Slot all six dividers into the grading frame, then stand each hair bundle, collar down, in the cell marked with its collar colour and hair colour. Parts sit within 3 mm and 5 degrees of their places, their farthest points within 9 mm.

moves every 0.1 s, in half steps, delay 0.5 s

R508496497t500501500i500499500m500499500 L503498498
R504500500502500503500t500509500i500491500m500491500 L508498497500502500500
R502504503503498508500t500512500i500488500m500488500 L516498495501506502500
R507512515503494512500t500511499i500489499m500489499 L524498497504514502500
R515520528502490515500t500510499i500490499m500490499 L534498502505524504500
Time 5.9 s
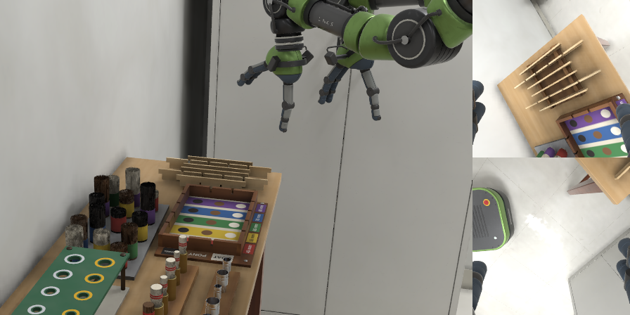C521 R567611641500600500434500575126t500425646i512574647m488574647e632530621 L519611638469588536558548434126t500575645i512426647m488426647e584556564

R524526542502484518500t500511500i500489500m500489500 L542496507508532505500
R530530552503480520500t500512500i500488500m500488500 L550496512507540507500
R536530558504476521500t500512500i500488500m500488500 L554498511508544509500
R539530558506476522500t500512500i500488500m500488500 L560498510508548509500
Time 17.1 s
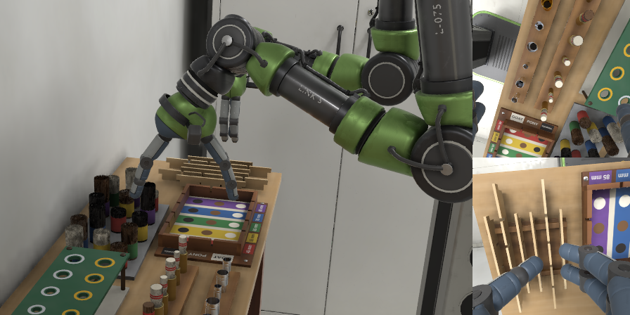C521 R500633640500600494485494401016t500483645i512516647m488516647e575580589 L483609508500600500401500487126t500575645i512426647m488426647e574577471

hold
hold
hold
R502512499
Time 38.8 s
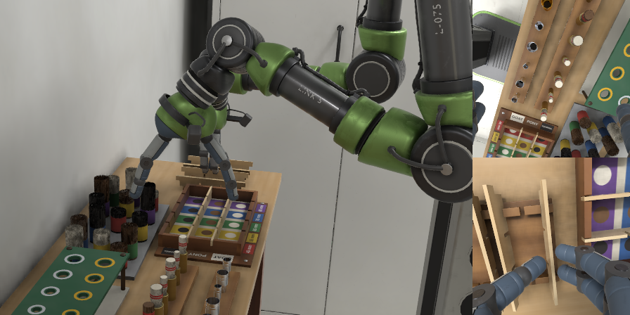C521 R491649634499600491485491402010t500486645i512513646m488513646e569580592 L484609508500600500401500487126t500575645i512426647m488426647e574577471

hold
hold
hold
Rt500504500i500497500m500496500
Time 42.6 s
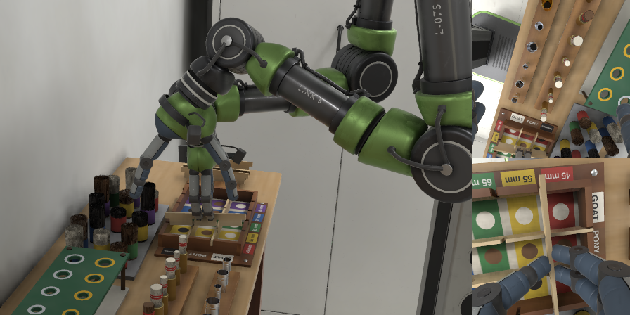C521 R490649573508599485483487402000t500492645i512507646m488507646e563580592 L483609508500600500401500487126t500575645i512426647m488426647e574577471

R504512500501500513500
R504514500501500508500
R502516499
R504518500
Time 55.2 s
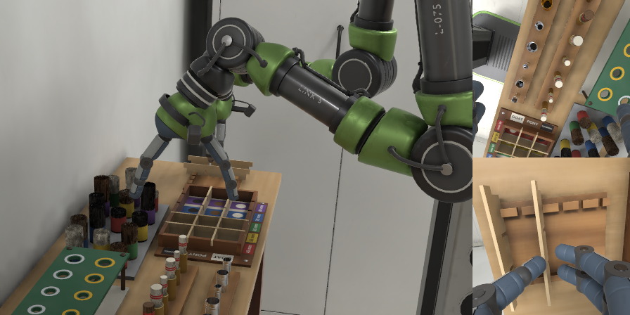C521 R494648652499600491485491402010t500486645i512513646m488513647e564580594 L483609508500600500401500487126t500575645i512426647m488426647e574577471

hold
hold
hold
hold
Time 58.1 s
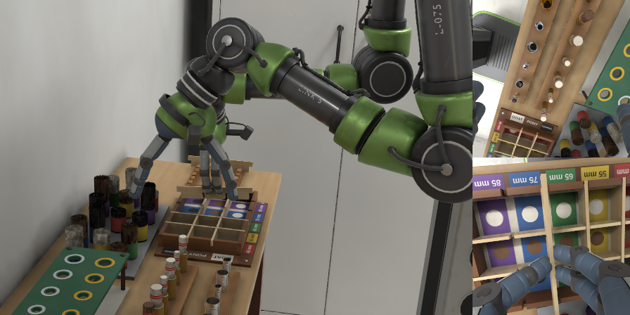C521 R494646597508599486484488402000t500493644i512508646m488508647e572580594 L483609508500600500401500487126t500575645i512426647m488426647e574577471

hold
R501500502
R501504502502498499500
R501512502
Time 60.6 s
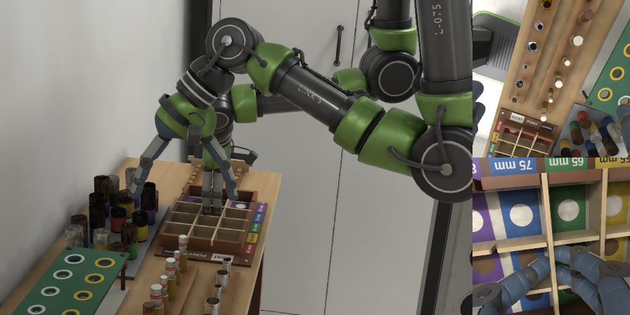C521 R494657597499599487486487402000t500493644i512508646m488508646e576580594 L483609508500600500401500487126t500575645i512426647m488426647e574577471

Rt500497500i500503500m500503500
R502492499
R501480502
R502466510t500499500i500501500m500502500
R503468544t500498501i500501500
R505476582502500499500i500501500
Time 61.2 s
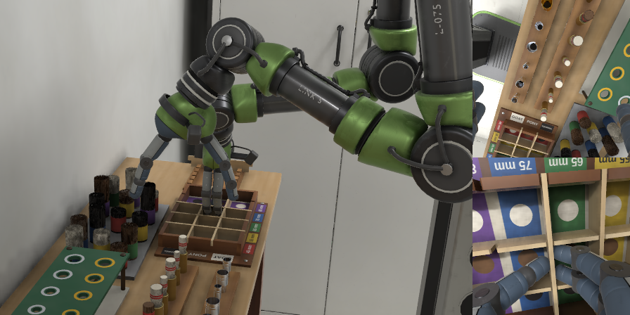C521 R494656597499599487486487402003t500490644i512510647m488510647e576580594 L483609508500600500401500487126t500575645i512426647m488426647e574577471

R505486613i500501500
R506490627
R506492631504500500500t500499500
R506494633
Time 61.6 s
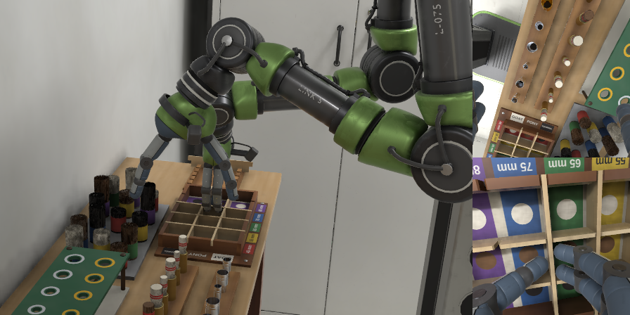C521 R494654597499599487486487402006t500488644i512512646m488512647e577580594 L483609508500600500401500487126t500575645i512426647m488426647e574577471

R505494634
R505494634504502500500
R505492634
R505494634504500500500
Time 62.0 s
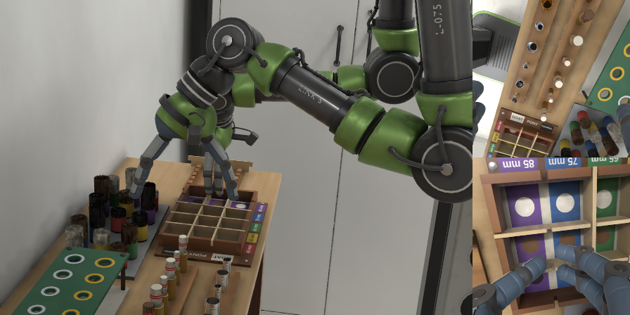C521 R494651612499599487486487402009t500487645i512513646m488513647e577580592 L484609508500600500401500487126t500575645i512426647m488426647e574577471

R506492631504500500500
R505494625
R505494608504500500500
R505494582
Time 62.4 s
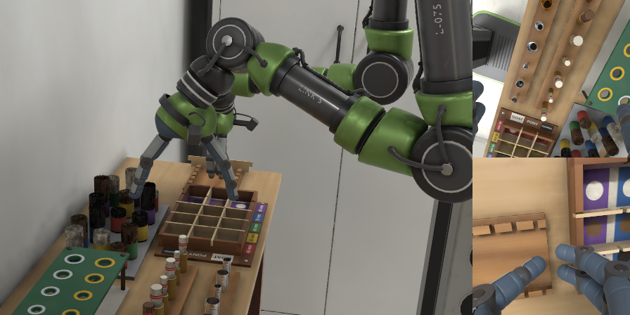C521 R495650637499599489485489402010t500486645i512513646m488513647e570580591 L484609508500600500401500487126t500575645i512426647m488426647e574577471

R503496550
hold
hold
hold
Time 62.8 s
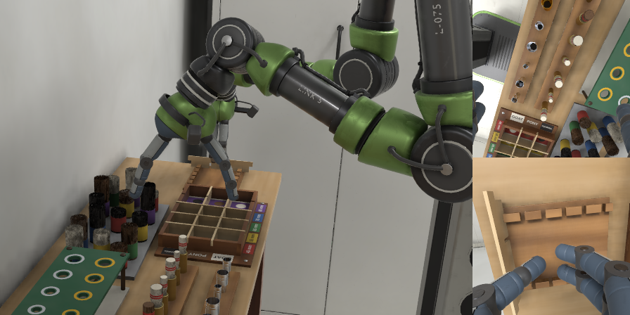C521 R496649655499599490485490402010t500486645i512513646m488513647e564580595 L483609508500600500401500487126t500575645i512426647m488426647e574577471

hold
R502514499
R502530499
R502540499
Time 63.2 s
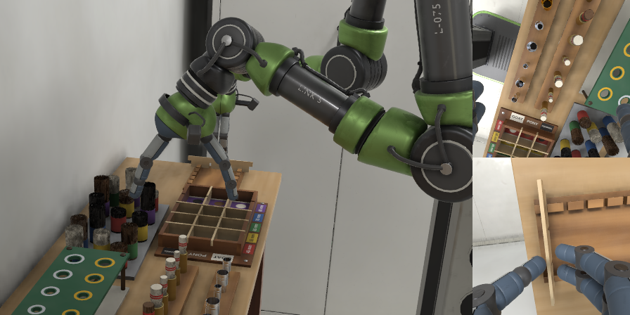C521 R496649666499600491485491402010t500486645i512513646m488513647e560580599 L483609508500600500401500487126t500575645i512426647m488426647e574577471

R502536499
R504524498
R504512498
hold
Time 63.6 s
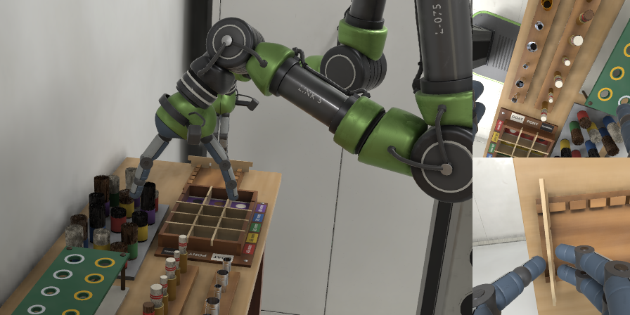C521 R496650666499600491485491401010t500486645i512513646m488513647e559580599 L483609508500600500401500487126t500575645i512426647m488426647e574577471

hold
hold
Rt500505500i500495500m500494500
hold
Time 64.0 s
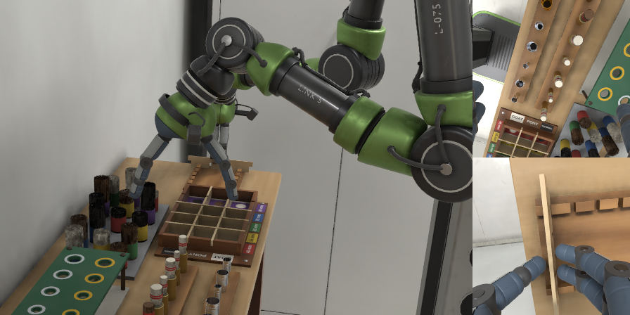C521 R496655667499600491485491401010t500486645i512513646m488513647e559580599 L483609508500600500401500487126t500575645i512426647m488426647e574577471

Rt500505500i500495500m500494500
Rt500505500i500495500m500499499
R502488499t500504498i500497498m500495498
R502470499t500511494i500491495m500489495
R501460480t500518489i500485492m500483492
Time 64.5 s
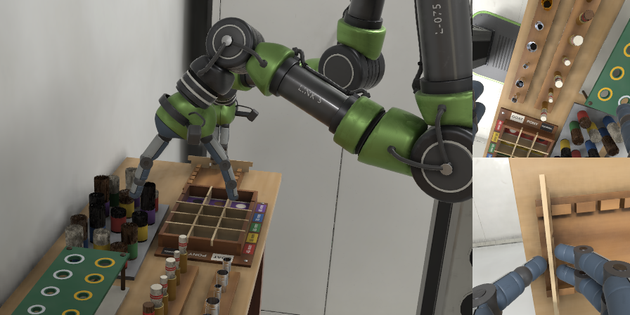C521 R496656667499600491485491401005t500488645i512511647m488510647e559580599 L483609508500600500401500487126t500575645i512426647m488426647e574577471

R501460444499500498500t500519489i500485492m500483491
R501470407498500494500i500485493
R501478381497500493500t500517491i500484493m500483492
R501482368495500493500
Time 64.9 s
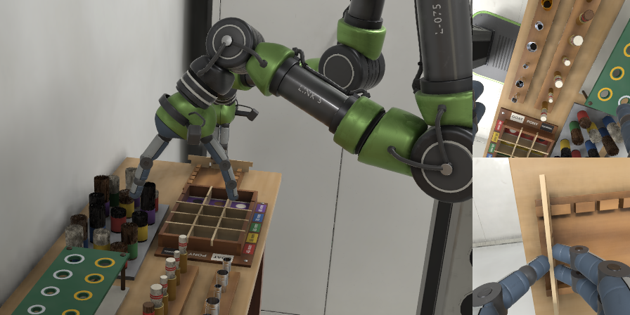C521 R496655666499600491485491401001t500491646i512509647m488508647e559580599 L483609508500600500401500487126t500575645i512426647m488426647e574577471

R500484362495500493500
R500484362495500493500
R501486364495500493500
R501486364493500494500
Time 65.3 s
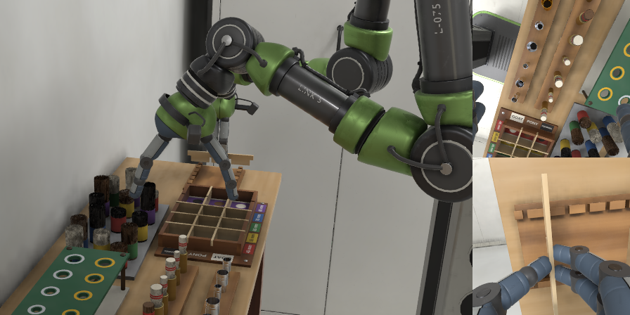C521 R496649657500600491485491402000t500493644i512508646m488507646e562580596 L483609508500600500401500487126t500575645i512426647m488426647e574577471

R500486366493500494500
R501492381493502494500
R501502407
R501512439
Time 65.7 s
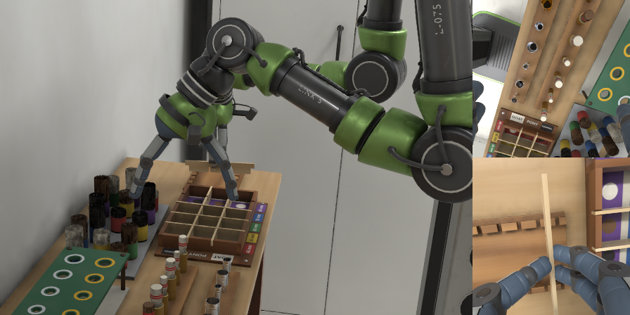C521 R496647635504599490485490402000t500493644i512508646m488508647e569580592 L483609508500600500401500487126t500575645i512426647m488426647e574577471

R502520467
R501518487497500499500
R500512496
hold
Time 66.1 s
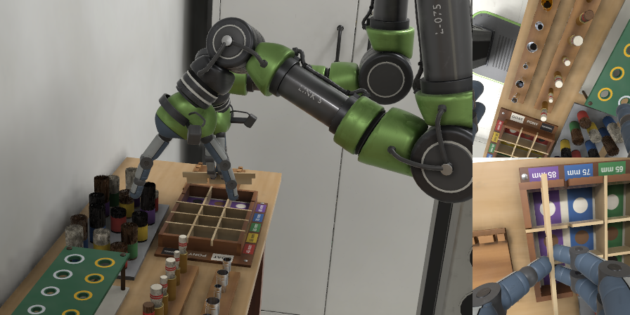C521 R496645613508599487484488402000t500493644i512508646m488508646e574580592 L484609508500600500401500487126t500575645i512426647m488426647e574577471

hold
hold
R500502500500498500500
R500504500500496500500
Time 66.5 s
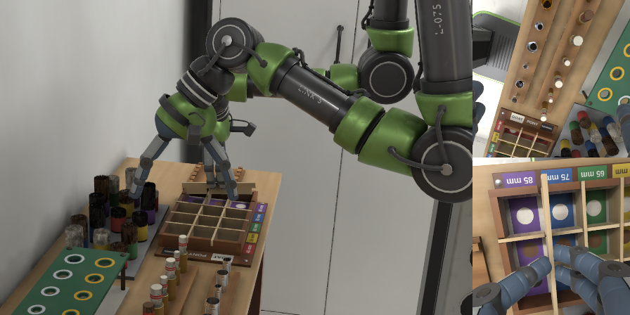C521 R496648609508599486483487402000t500493644i512508646m488508646e574580593 L483609508500600500401500487126t500575645i512426647m488426647e574577471

R500512500
R502516499
R500514500501500502500
R498510501500500504500t500516492i500483492
R498508501501500508500
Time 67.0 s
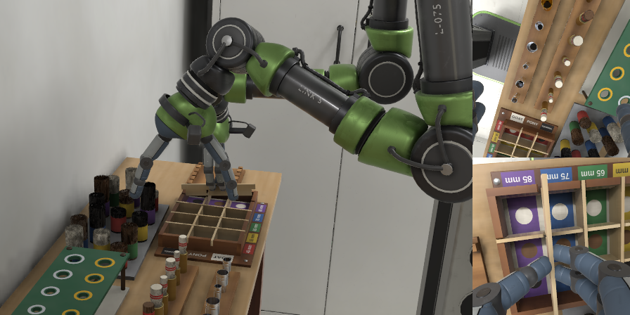C521 R496648609509599486484487402000t500493644i512508646m488508647e573580593 L484609508500600500401500487126t500575645i512426647m488426647e574577471

R500508500501500513500
R502510499502500514500
R504510500502500514500
R504512500503500512500
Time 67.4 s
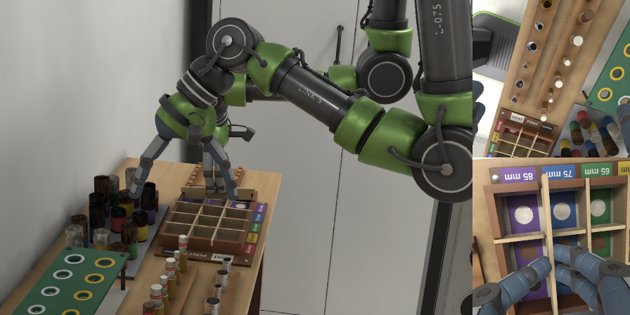C521 R495650609508599486485487402000t500493644i512508646m488507646e573580593 L484609508500600500401500487126t500575645i512426647m488426647e574577471

R504514500
R504516498
R502518499
R504518499
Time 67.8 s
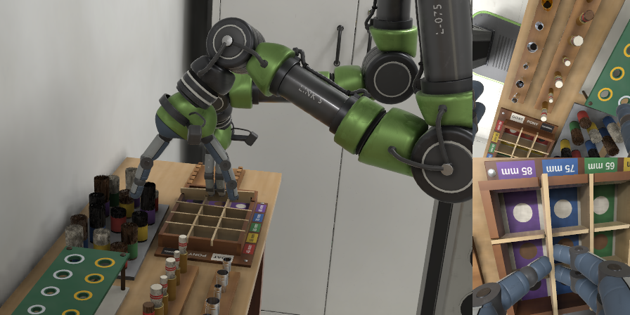C521 R495652609502599486486487402000t500493644i512508646m488507646e576580592 L484609508500600500401500487126t500575645i512426647m488426647e574577471

R502516499
hold
hold
hold
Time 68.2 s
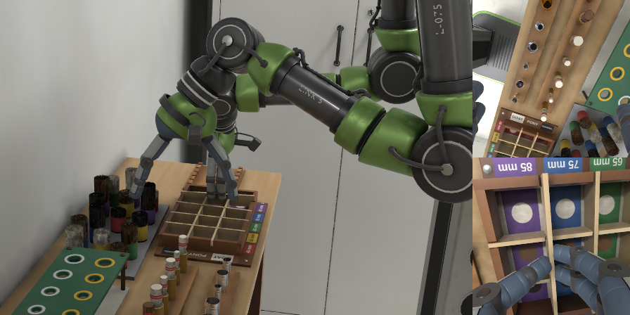C521 R496654609498599487486487402000t500493644i512508646m488507647e579580592 L483609508500600500401500487126t500575645i512426647m488426647e574577471

R502504499
hold
hold
Rt500508496i500491496m500491496
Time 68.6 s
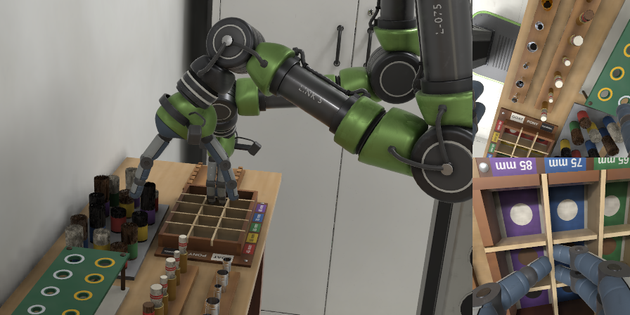C521 R496656609498599487486487402000t500493644i512508646m488507647e578580592 L484609508500600500401500487126t500575645i512426647m488426647e574577471

R502502499t500499500i500499500m500499500
R502500499t500499500i500501500m500501500
Rt500498500i500503500m500503500
R502498499t500498500i500503500m500503500
R500492500
R499474498
R493456494i500502500m500502500
R465454473t500498501
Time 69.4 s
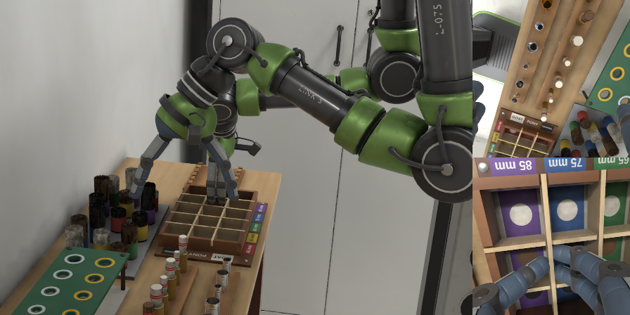C521 R496656609498599487486487402001t500490644i512509647m488508647e578580592 L484609508500600500401500487126t500575645i512426647m488426647e574577471

R436466453
R423492443t500498501
R430514449
R454530467
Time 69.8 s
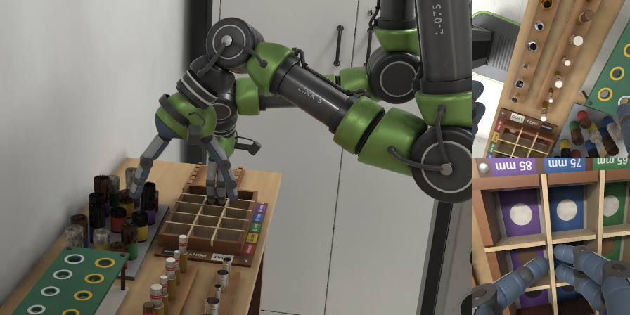C521 R496655609498599487486487402006t500489644i512511647m488511647e579580592 L483609508500600500401500487126t500575645i512426647m488426647e574577471

R478534483
R495526493
hold
hold
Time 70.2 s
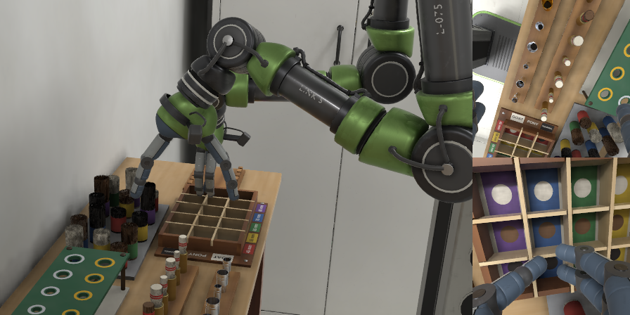C521 R486650602498599488486488402009t500487645i512513647m488513647e569580593 L484609508500600500401500487126t500575645i512426647m488426647e574577471

hold
hold
Rt500504500i500496500m500495500
Rt500505500i500495500m500494500
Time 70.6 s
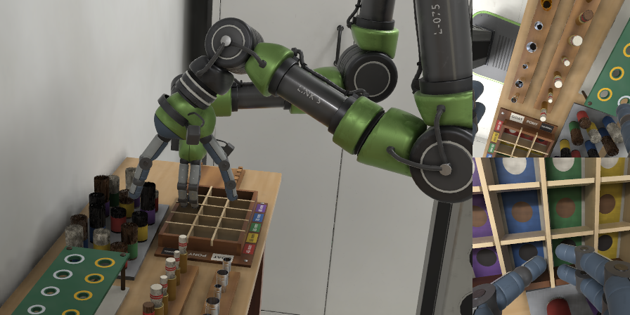C521 R482654599499599488486487402010t500486645i512513647m488513647e565580593 L483609508500600500401500487126t500575645i512426647m488426647e574577471

Rt500505500i500495500m500494500
Rt500501500i500495500m500494500
Rt500504498i500497499m500496498
R502500499t500513494i500491496m500490495
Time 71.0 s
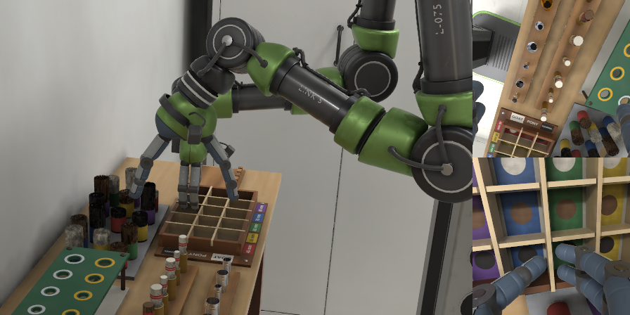C521 R482655599498599487486487402010t500486645i512513647m488513647e565580593 L484609508500600500401500487126t500575645i512426647m488426647e574577471

Rt500521488i500485492m500484491
Rt500522487i500484491m500482490
Ri500483492m500482491
Rt500521489
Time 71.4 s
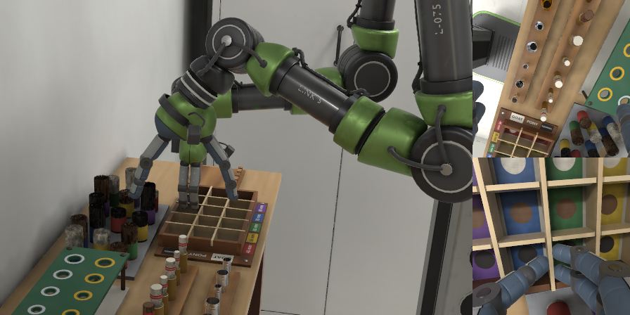C521 R482655599498599487486487402002t500490646i512509647m488508648e565580593 L483609508500600500401500487126t500575645i512426647m488426647e574577471

R502500499i500483492
R502504499
R502506499
R502508499
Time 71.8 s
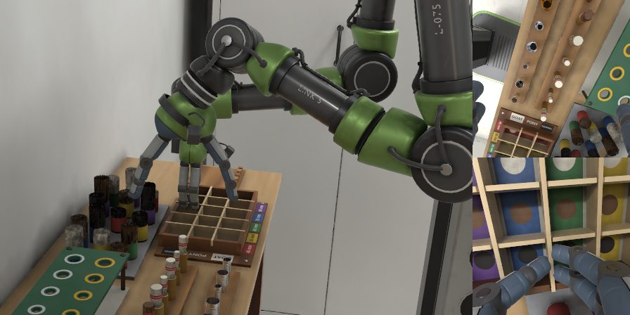C521 R482655599498599487486487402000t500492644i512507646m488507647e565580593 L483609508500600500401500487126t500575645i512426647m488426647e574577471

R502508499
hold
hold
hold
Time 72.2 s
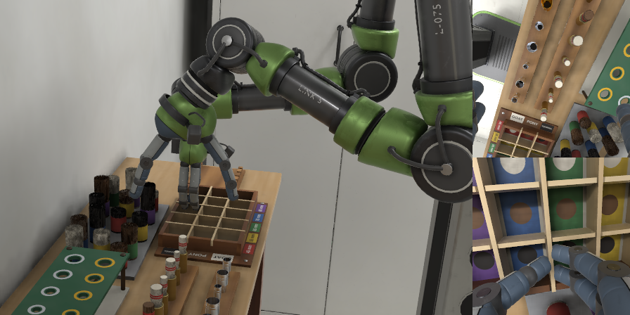C521 R482655599498599487486487402000t500492644i512507646m488507647e565580593 L483609508500600500401500487126t500575645i512426647m488426647e574577471

hold
Rt500511495i500491496m500490496
R503504501t500499500i500499500m500499500
Rt500499500i500501500m500501500
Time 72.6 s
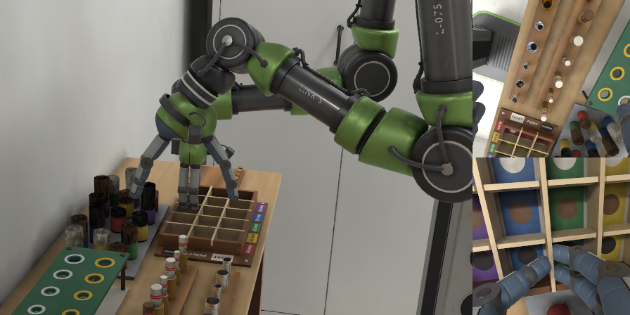C521 R482656599498599487487487402000t500492644i512507646m488507647e565580593 L484609508500600500401500487126t500575645i512426647m488426647e574577471

R503502501t500498500i500503500m500503500
R502498499t500497500i500504500m500504500
R502492499t500492500i500508500m500510500
R501476497501498502500t500484501i500514500m500515500
R495458493503492501500t500487501
R482440488504480500500
R470432480504468500500i500504500
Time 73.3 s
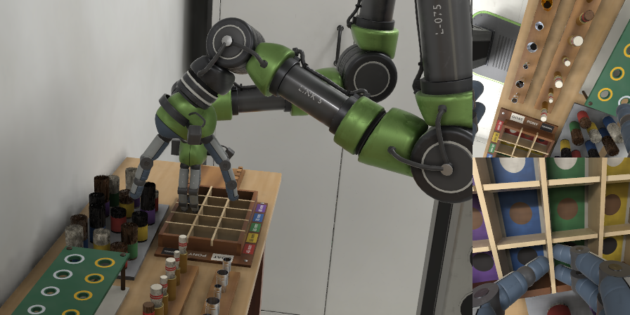C521 R482656599498599487486487402003t500490645i512510647m488510647e565581593 L483609508500600500401500487126t500575645i512426647m488426647e574577471

R460426475507460501500
R456424472507456501500
R454422471508454503500
R456422470508452503500
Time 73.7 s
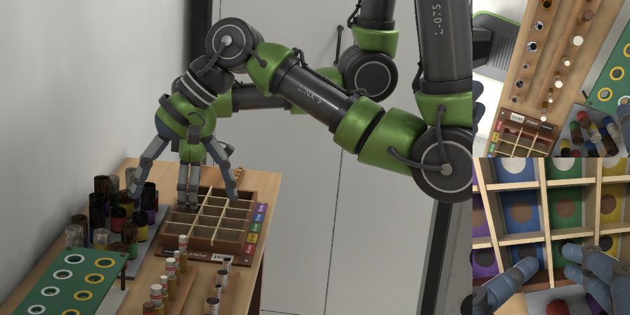C521 R482653598498599488488488402028t500476646i512521647m488522647e565580593 L483609508500600500401500487126t500575645i512426647m488426647e574577471

R456422472508452503500
R456424472507452501500
R456434472507454501500
R456452472507454501500
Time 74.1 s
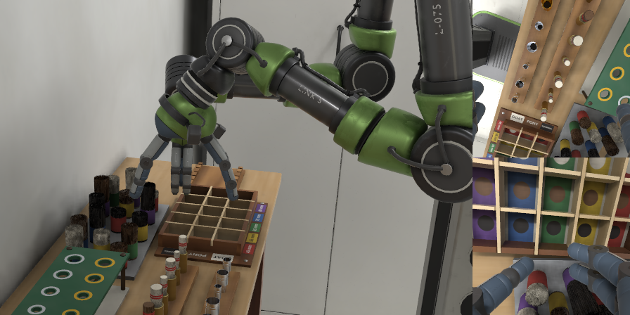C521 R475641594500600491510492401034t500474646i512525647m488525647e562580593 L483609508500600500401500487126t500575645i512426647m488426647e574577471

R460492475507458501500
R468536479505466502500
R480562487503478503500
R493564492
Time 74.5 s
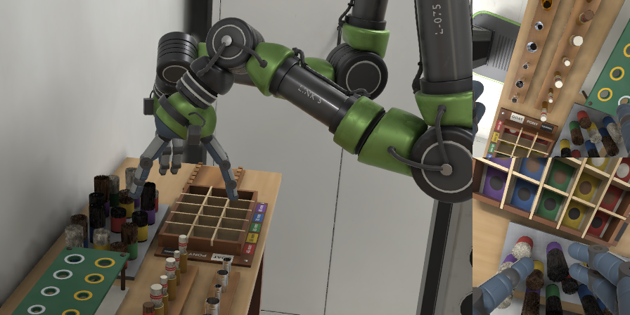C521 R468628590500600496537496407034t500474646i512525647m488525647e557580592 L483609508500600500401500487126t500575645i512426647m488426647e574577471

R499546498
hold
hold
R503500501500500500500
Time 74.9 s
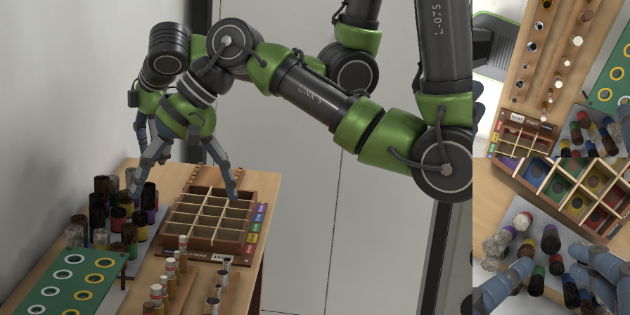C521 R461626586501600500555499417034t500474646i512525647m488525647e555580591 L483609508500600500401500487126t500575645i512426647m488426647e574577471

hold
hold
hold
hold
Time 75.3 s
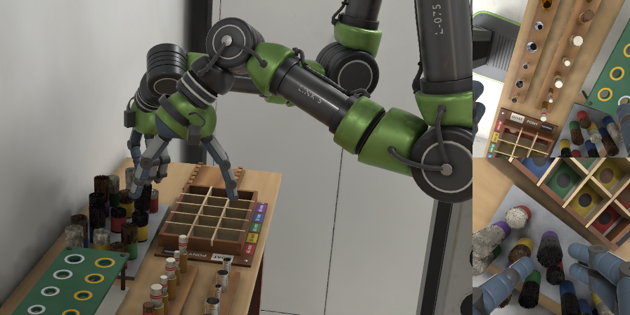C521 R460635586500600500559500419034t500474646i512525647m488525647e555580591 L484609508500600500401500487126t500575645i512426647m488426647e574577471

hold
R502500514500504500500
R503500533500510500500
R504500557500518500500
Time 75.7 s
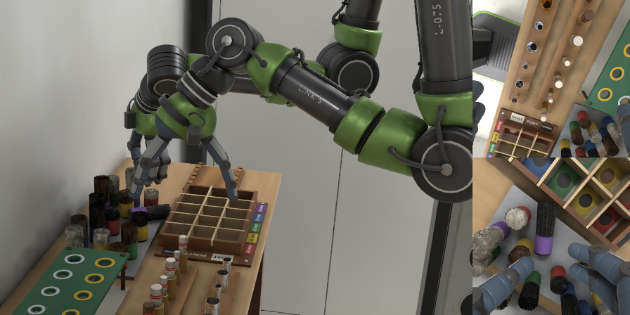C521 R460635586500600500559500419034t500474646i512525647m488525647e555580591 L483609508500600500401500487126t500575645i512426647m488426647e574577471

R505500571500524500500
R505498571500524500500
R505498561500520500500
R504498537
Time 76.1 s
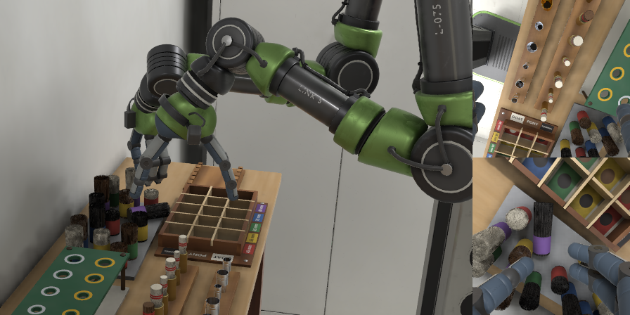C521 R460635587500600500558500418034t500474646i512525647m488525647e555580591 L483609508500600500401500487126t500575645i512426647m488426647e574577471

hold
hold
hold
hold
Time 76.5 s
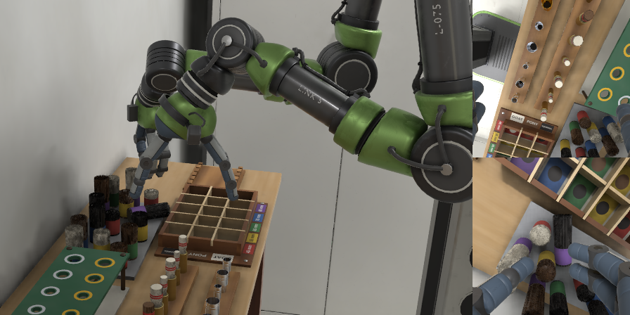C521 R461635597500600500548500412034t500474646i512525647m488525647e555580592 L483609508500600500401500487126t500575645i512426647m488426647e574577471

R502518499
R502538499
R504560498
R504572500
R504570500
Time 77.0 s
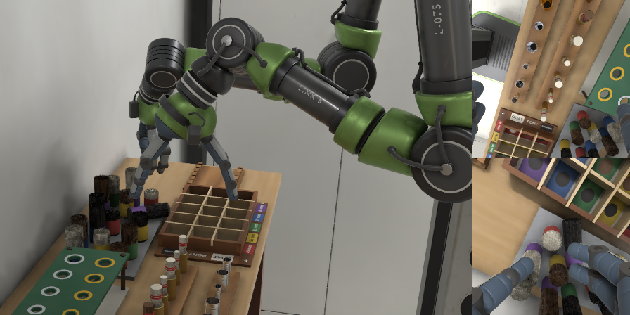C521 R461635601500600500545500411034t500474646i512525647m488525647e555580592 L483609508500600500401500487126t500575645i512426647m488426647e574577471

R504560500
R502538499
hold
hold
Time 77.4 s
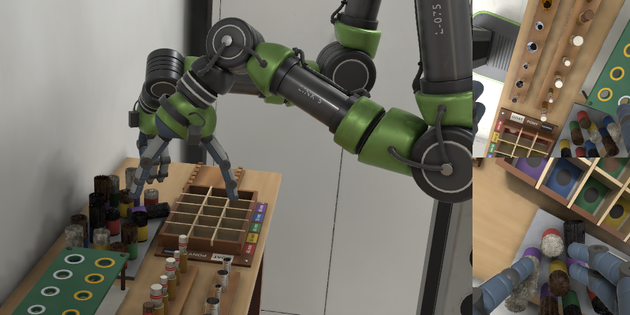C521 R461641601500600500545500411034t500474646i512525647m488525647e555580592 L483609508500600500401500487126t500575645i512426647m488426647e574577471

hold
hold
Rt500505500i500495500m500494500
hold
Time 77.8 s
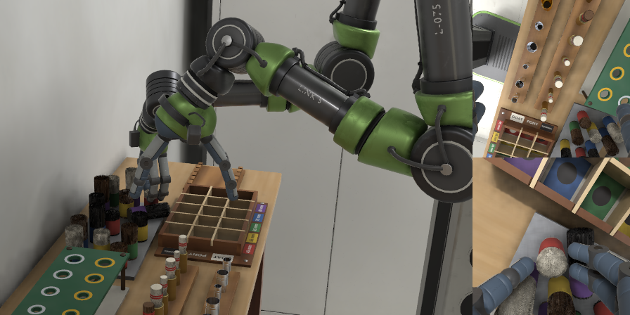C521 R461651601500600500545500411034t500474646i512525647m488525647e554580592 L483609508500600500401500487126t500575645i512426647m488426647e574577471

Rt500506500i500495500m500494500
Rt500506500i500495500m500494500
Rt500501500i500495500m500498500
Rt500503498i500498499m500497498
Rt500508497i500496498m500494497
Rt500512496i500493497m500491497
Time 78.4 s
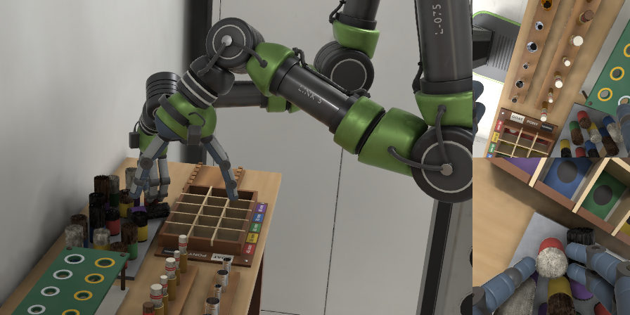C521 R461651601500600500545500411027t500477646i512522647m488521647e554580592 L483609508500600500401500487126t500575645i512426647m488426647e574577471

R502488499t500512496i500492497
R502468499m500491497
R511448491
R531436475500496500500
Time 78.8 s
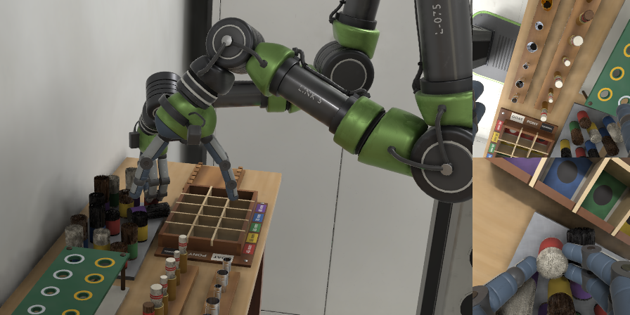C521 R461651601500600500545500411024t500479646i512519647m488519647e554580592 L483609508500600500401500487126t500575645i512426647m488426647e574577471

R556444451500494500500
R578464432500490500500
R595486421500488500500
R602498416500488500500
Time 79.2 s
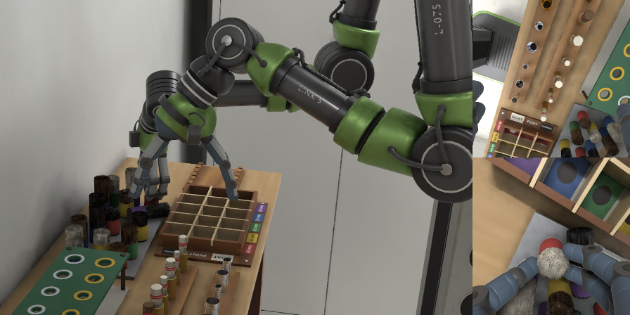C521 R461649600500600500545500411021t500481645i512519646m488518647e554580592 L483609508500600500401500487126t500575645i512426647m488426647e574577471

R603502413500488500500
R603504413500488500500
R601504414497488499500
R600504416497488499500
